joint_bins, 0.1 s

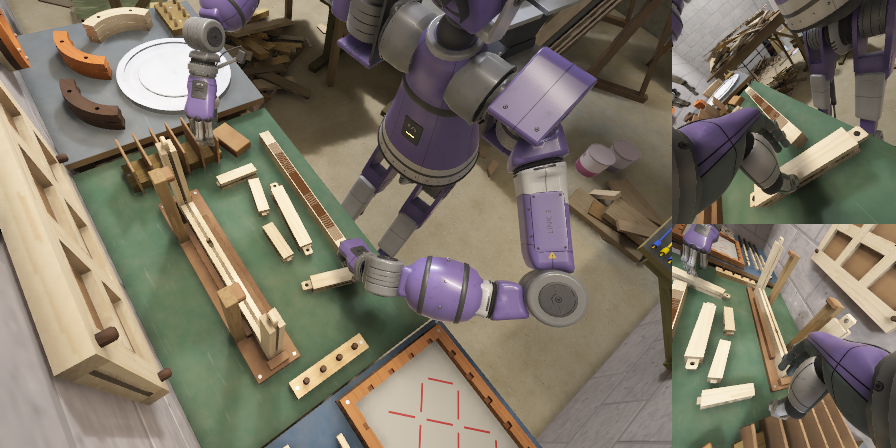R joints 106 98 -111 115 102 -38 -35, 354 -369 183, -1 0 -100, 76 64 0, 46, tips 15 16 124, 24 77 125, 6 77 125, -10 40 66. L joints 69 53 -87 112 93 -54 -71, 298 105 73, 4 -2 -100, 45 89 0, 43, tips 15 -18 124, 23 -76 125, 6 -76 126, -10 -40 66. Torso joints 497. Base. Camera 689 253 927, -45 -26 -85, -70 70 15

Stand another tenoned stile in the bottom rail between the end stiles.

128 128 128 128 128 128 128 122 128 128 128 128 128 128 128 128 128 128 128 128 128 128 128 127 129 128 127 115 128 128 128 128 128 128 128 128 128 128 128 128 128 128 128 128
